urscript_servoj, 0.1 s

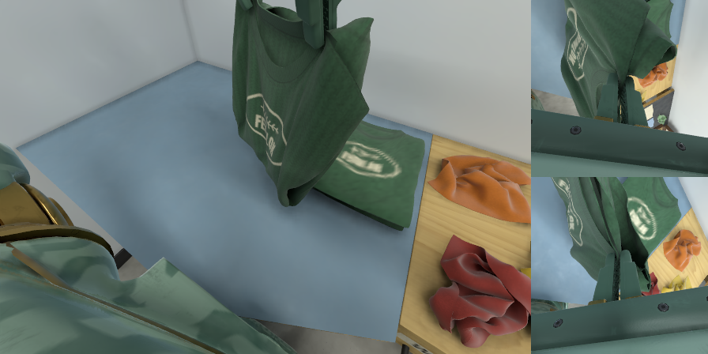R joints 159 -10 -93 78 -101 112 -11, 416 117 1180, 50 -6 -87, 76 -46 46, 4. L joints -12 123 58 99 162 -94 -56, 492 255 1183, 30 -41 -86, 76 -45 48, 6. Torso joints 214. Base. Head 32 52. Camera 187 40 1240, 53 33 -78, 52 -85 0
servoj([2.7755, -0.1770, -1.6155, 1.3656, -1.7590, 1.9503, -0.1971]) # right
rq_move(245) # right
servoj([-0.2132, 2.1499, 1.0081, 1.7325, 2.8234, -1.6474, -0.9776]) # left
rq_move(241) # left
set_torso([0.214])
set_base([0.000, 0.000, 0.0000])
set_head([0.5512, 0.9005])

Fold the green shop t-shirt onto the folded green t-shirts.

servoj([2.7572, -0.0899, -1.5800, 1.4267, -1.8254, 1.9656, -0.3107]) # right
rq_move(255) # right
servoj([-0.1581, 2.1785, 1.0041, 1.7579, 2.7831, -1.5914, -0.8642]) # left
rq_move(245) # left
set_base([0.000, 0.000, 0.0002])
